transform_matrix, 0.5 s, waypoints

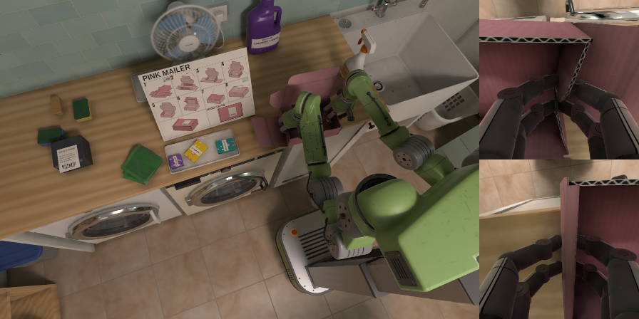R 513 -77 937, 4 -1 -100, 10 100 -1, 3, tips 18 -1 143, 18 18 143, -18 18 143, -18 -1 143. L 533 143 935, 20 6 -98, 8 99 7, 0, tips 18 7 147, 18 -7 146, -18 -8 146, -18 6 146. Base. Camera 64 549 2021, 34 -14 -93, -34 -94 2
right matrix: -0.995 0.098 0.037 0.513 0.097 0.995 -0.009 -0.077 -0.037 -0.006 -0.999 0.937; gripper: 0.003; thumb: 0.018 -0.001 0.143; index: 0.018 0.018 0.143; middle: -0.018 0.018 0.143; ring: -0.018 -0.001 0.143
left matrix: -0.977 0.084 0.196 0.533 0.097 0.994 0.055 0.143 -0.190 0.073 -0.979 0.935; gripper: 0.000; thumb: 0.018 0.007 0.147; index: 0.018 -0.007 0.146; middle: -0.018 -0.008 0.146; ring: -0.018 0.006 0.146
base: 0.000 0.000 0.000

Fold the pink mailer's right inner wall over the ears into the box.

right matrix: -0.995 0.099 0.032 0.513 0.097 0.993 -0.063 -0.074 -0.038 -0.060 -0.997 0.930; gripper: 0.000; thumb: 0.018 0.019 0.129; index: 0.018 -0.010 0.130; middle: -0.018 -0.010 0.129; ring: -0.018 0.029 0.120
left matrix: -0.977 0.086 0.195 0.531 0.098 0.994 0.053 0.143 -0.189 0.071 -0.979 0.927; thumb: 0.018 -0.005 0.141; index: 0.019 0.005 0.141; middle: -0.017 0.007 0.139; ring: -0.017 -0.012 0.137
